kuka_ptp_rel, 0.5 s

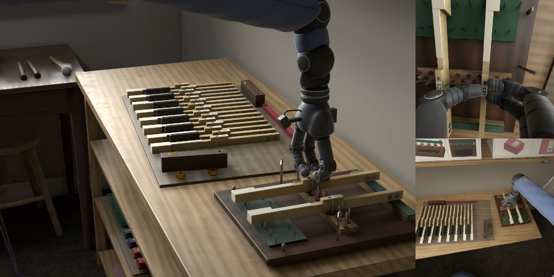R joints 107 53 -127 72 -71 14 19, 846 -653 66, 2 -5 -100, 1 100 -5, 6, tips 0 -15 159, 15 13 160, -15 13 161. Torso joints 679. Base. Camera 173 -1884 714, 30 88 -37, 94 -33 -1

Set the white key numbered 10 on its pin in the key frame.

GRIP(14.7)
SET_thumb({thumb_x 0.0, thumb_y -6.3, thumb_z 1.8})
SET_index({index_x 0.0, index_y 6.1, index_z 1.0})
SET_middle({middle_x 0.0, middle_y 6.0, middle_z 1.1})
